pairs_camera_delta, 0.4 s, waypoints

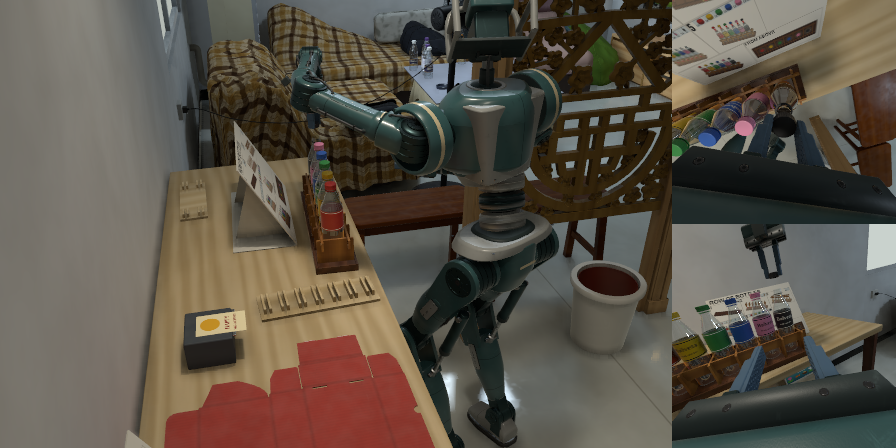R 203 -199 2017, -98 -7 21, 22 -48 85, 54. L -69 -322 2010, 4 88 48, 41 -45 79, 30. Base. Camera 971, -4 -88 -48

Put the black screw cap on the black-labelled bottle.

R: position x=-147 y=-55 z=+47 rotation rx=-1.5 ry=-21.8 rz=-11.0 | L: position x=-1 y=+0 z=+0 rotation rx=+0.0 ry=+0.0 rz=+0.1 grip=-30 | base forward=+0 left=+0 turn_left=+0.0
